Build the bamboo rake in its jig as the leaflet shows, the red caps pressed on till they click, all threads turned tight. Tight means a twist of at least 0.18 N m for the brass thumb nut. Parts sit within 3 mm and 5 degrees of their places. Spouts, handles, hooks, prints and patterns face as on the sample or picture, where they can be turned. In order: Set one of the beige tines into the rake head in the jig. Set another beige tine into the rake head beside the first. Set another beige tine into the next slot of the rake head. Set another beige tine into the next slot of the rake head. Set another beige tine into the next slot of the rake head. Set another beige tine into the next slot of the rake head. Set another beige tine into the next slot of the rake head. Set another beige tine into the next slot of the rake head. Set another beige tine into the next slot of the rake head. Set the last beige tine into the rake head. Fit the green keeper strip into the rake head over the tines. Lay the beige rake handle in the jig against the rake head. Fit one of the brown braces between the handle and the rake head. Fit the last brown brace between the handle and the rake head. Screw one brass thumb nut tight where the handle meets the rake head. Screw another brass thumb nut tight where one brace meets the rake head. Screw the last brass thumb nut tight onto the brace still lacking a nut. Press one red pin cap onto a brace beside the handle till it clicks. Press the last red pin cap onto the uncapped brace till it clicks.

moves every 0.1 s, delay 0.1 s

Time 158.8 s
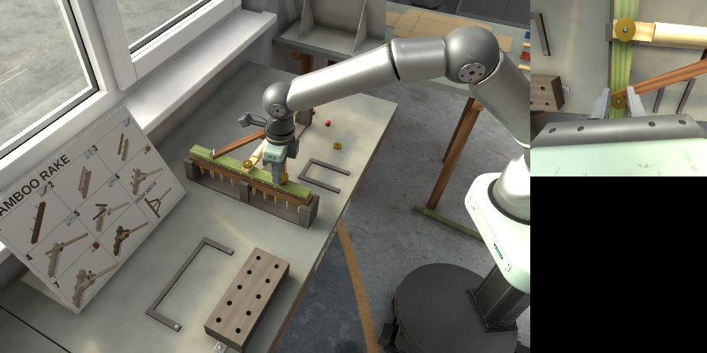C546 R507689430500600500532500595027e589595415

R512500494
R515500494
R514500495
R510500499
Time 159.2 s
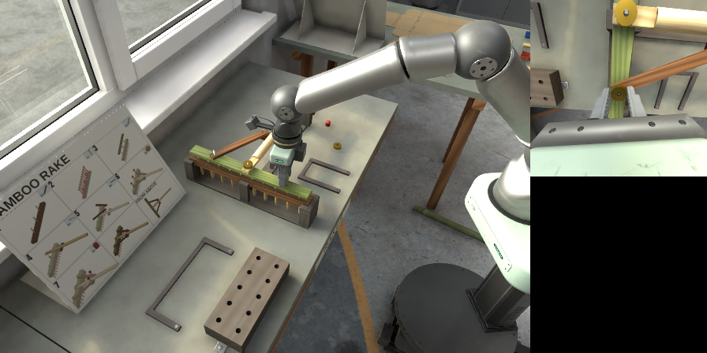C546 R512689428500600500532500595027e592592414

R504500504
R495500506
R488500506
R485500506
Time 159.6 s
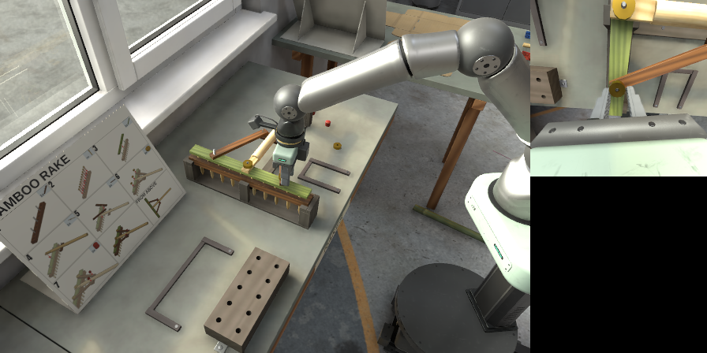C546 R512689429500600500532500595027e593591414

R486501506
R490500502
R496500496
R505500493
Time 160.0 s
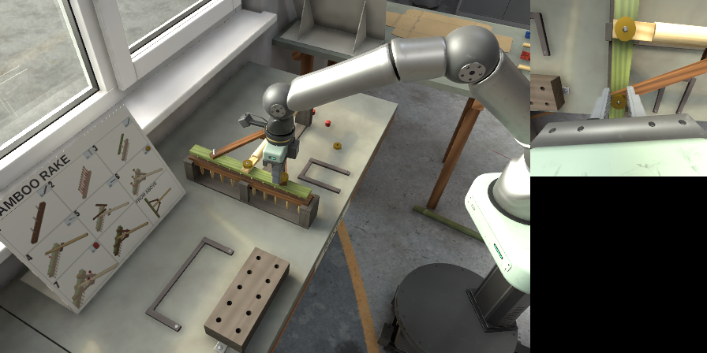C546 R507689430500600500532500595027e589595415

R512500494
R515500494
R514500494
R510500499
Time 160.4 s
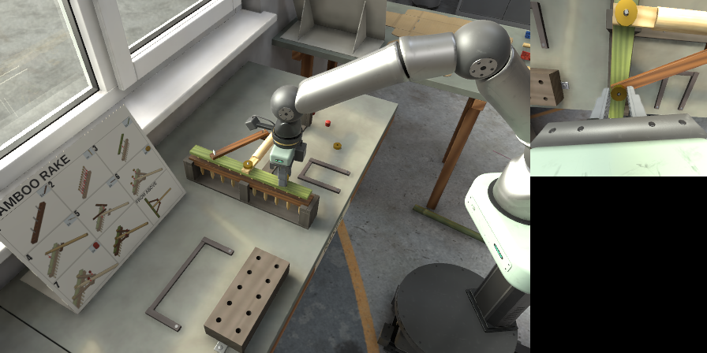C546 R512689428500600500532500595027e592592414

R504500504
R495500507
R488500506
R485501506
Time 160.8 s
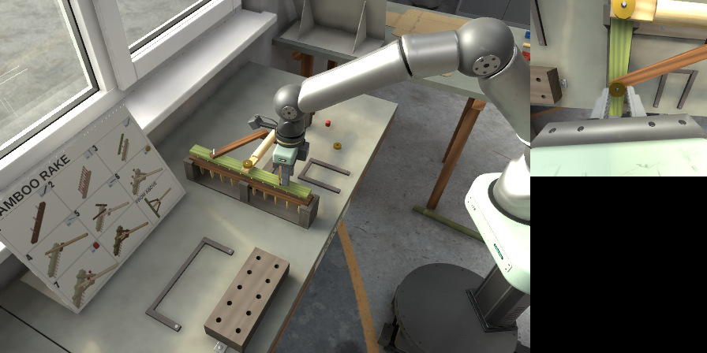C546 R512689429500600500532500595027e593591414

R486501506
R490500501
R496500496
R505500493
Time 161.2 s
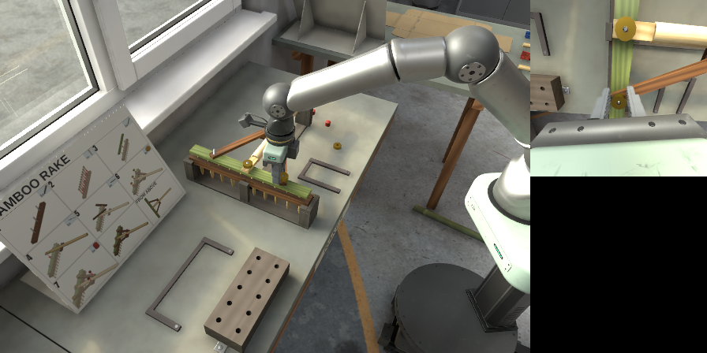C546 R507689430500600500532500595027e589595416

R511500494
R509500496
hold
hold
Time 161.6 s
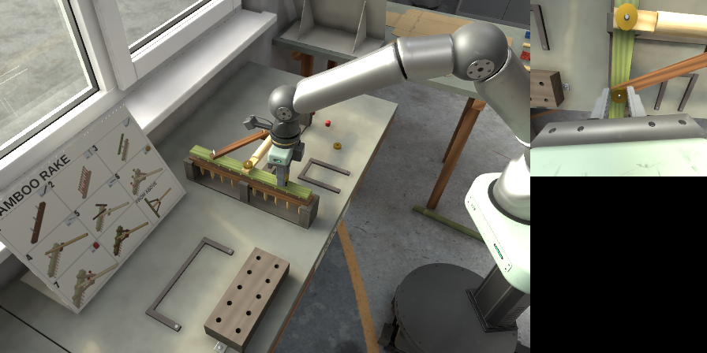C546 R510689428500600500532500595027e591593414

hold
R500499501
R501499502500497500500
R501499502500479500500
R500500501500460500500
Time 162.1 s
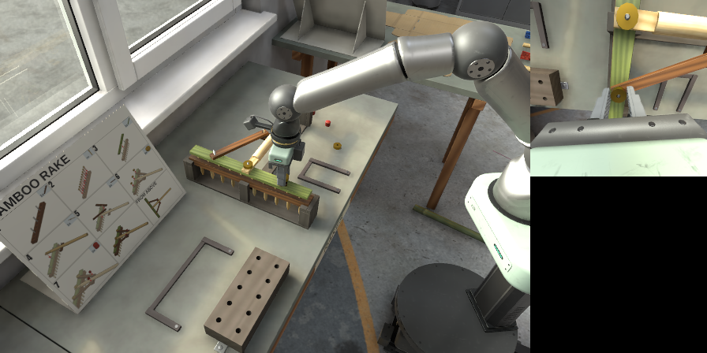C546 R510689429500600500526500597027e592592415

R500500501500453500500
R500500501500451500500
R500500501500451500500
R500500501500451500500
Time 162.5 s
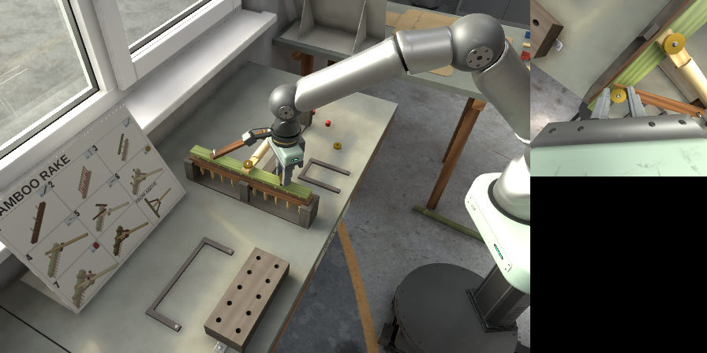C546 R510689429500600500456500590027e592592420

R500500501500451500500
R500500500500451500500e500501509
R500500500500450500500
R500500500500450500500
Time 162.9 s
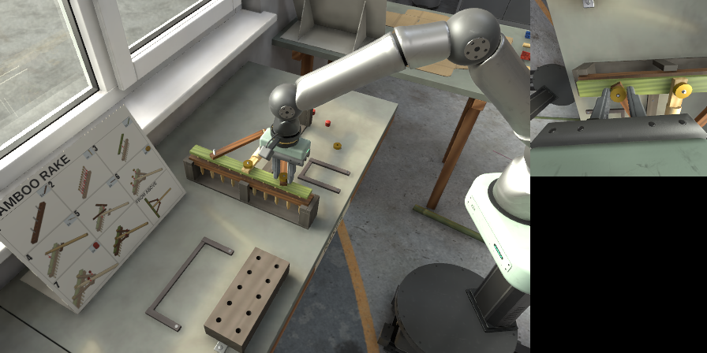C546 R510689429500600500406500535027e592592426

R500500501500451500500
R500500500500451500500
R500500500500451500500
R500500500500451500500
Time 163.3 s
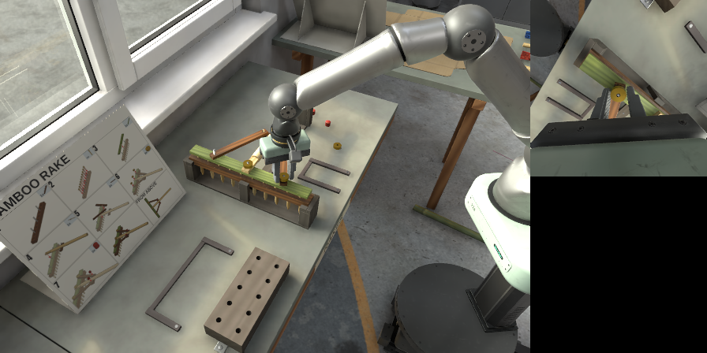C546 R510689429500600500408500461027e593593432

R500500499500451500500
R500500500500451500500
R500500500500451500500
R500500500500454500500
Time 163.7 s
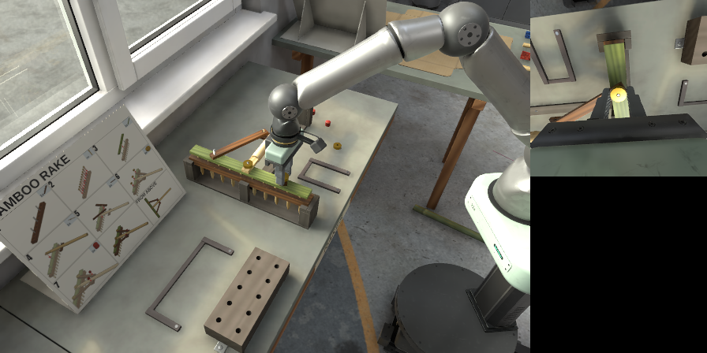C546 R510689429500600500459501409027e593594438

R500500500500471500500
hold
hold
R500500500499500500473
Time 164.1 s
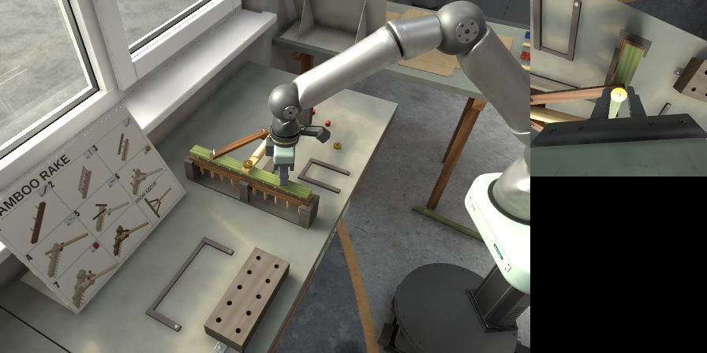C546 R510689429500600501493501400027e593595441

hold
hold
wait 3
R500500500500524500500
R500500500500547500500
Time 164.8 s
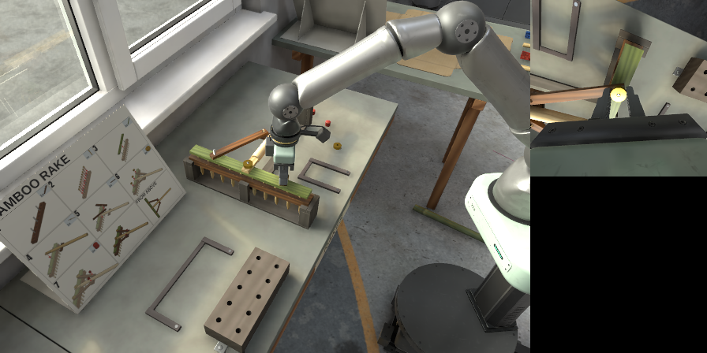C546 R510689429500600500493500400025e593595441

R500500500500554500500
R500500500500554500500
R500500500500555500500
R500500500501555500500
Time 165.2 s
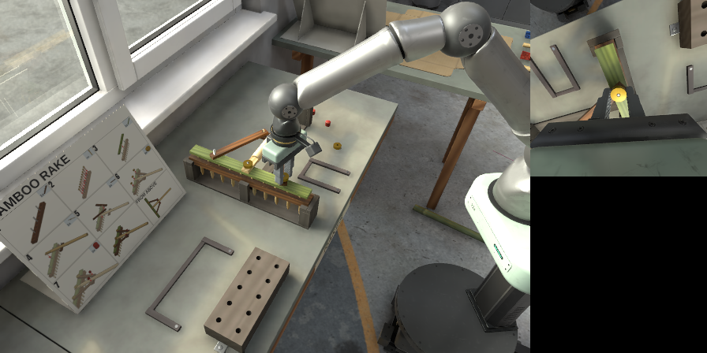C546 R510689429500600500426500433025e593593435

R500500500501554500500
R499500500500554500500
R499500500500555500500
R500500500500555500500
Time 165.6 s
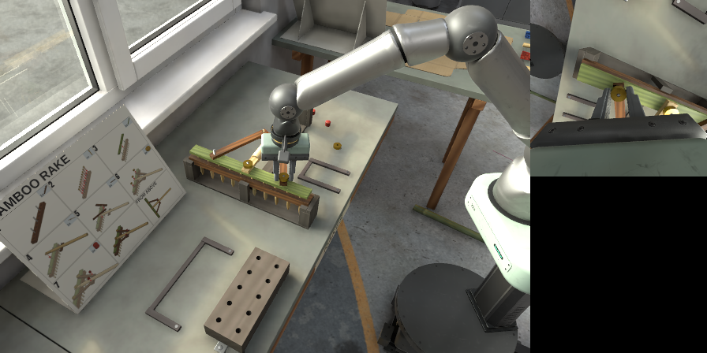C546 R510689429500600500400500510025e593592429

R500500500500555500500
R500500500500555500500
R500500500500554500500
R500500500500554500500
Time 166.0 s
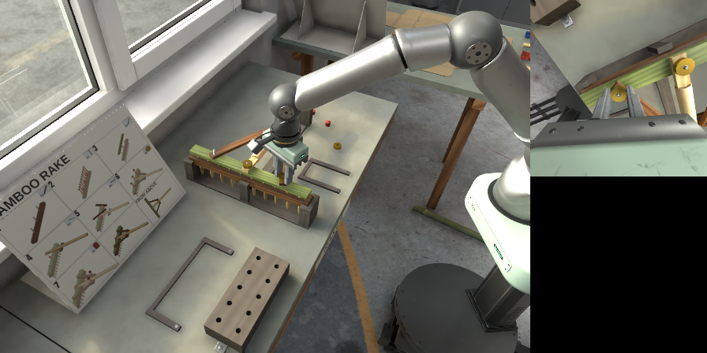C546 R510689429500600500441500581025e592592422

R500500500500555500500
R500500500500555500500
R500500500500555500500e498504482
R500500500500555500500
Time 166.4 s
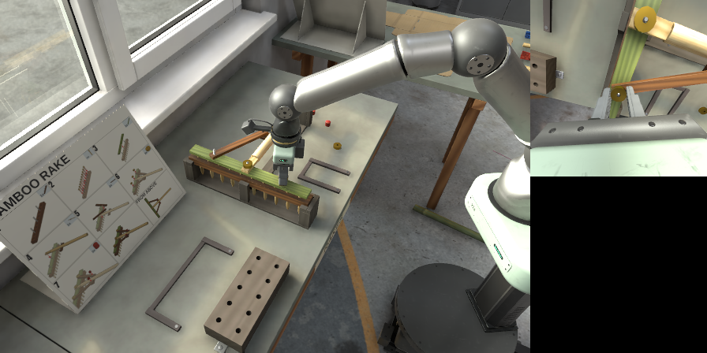C546 R510689429500600500510500599025e592592416

R500500500500554500500
R500500501500554500500
R500500501500555500500
R500500500500555500500
